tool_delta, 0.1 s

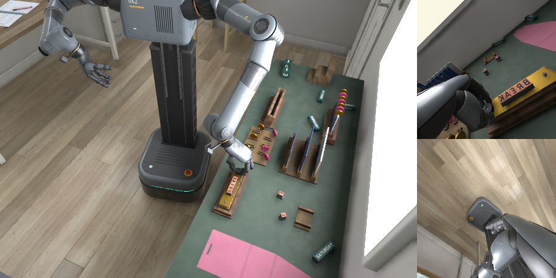R -407 794 1068, 92 39 -8, -36 89 28, 96, tips 17 -13 122, 29 106 123, 6 107 125, -18 107 121. L 132 953 706, 0 100 1, -95 0 31, 17, tips 16 -29 123, 25 -63 124, 6 -63 124, -14 -43 56. Base. Camera 1009, 1 74 67, 100 -2 0

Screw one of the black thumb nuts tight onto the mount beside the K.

R500500500t500500500 L498501499500501547485t502485495i499510497m500507498r500500500 B500500500
